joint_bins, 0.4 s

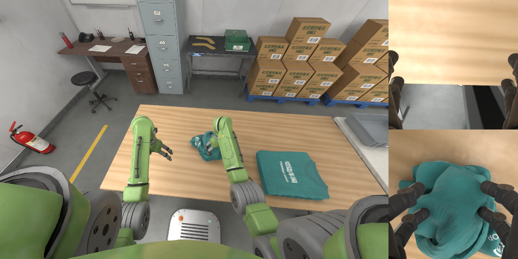R joints -14 -9 56 55 135 127 39, 498 -95 905, 0 0 -100, -34 94 0, 65, tips 18 -41 146, 18 40 146, -18 40 146, -18 -40 146. L joints 6 -43 83 73 60 -147 143, 396 234 987, 0 0 -100, 0 -100 0, 126, tips 18 74 147, 18 -74 147, -18 -74 147, -18 74 147. Torso joints 800. Base. Head 5 53. Camera 106 7 1638, 59 5 -80, 9 -100 0

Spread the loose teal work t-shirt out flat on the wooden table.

128 127 128 129 128 128 128 133 128 128 128 128 128 128 128 128 128 128 128 128 128 128 128 128 128 128 128 255 128 128 128 128 128 128 128 128 128 128 128 128 128 128 128 128 128 128
